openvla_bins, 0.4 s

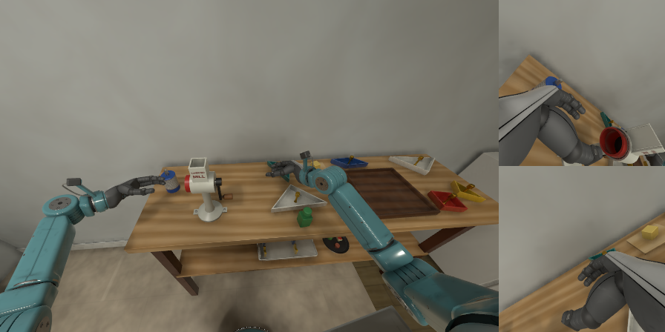R 87 18 641, -89 14 43, 37 -33 87, 58, tips 15 10 124, 21 83 125, 4 83 125. L -313 65 556, 100 -5 6, 7 32 -95, 62, tips 15 -9 124, 21 -85 126, 4 -85 125. Base. Head -14 41. Camera 583, 0 -75 -66

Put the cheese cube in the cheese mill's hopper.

201 114 167 109 197 123 154 128 128 128 128 128 128 128 128 128 127 128 128 128 128 128 164 128 128 128 128 128 128 128 128 128 128 128 128 128 128
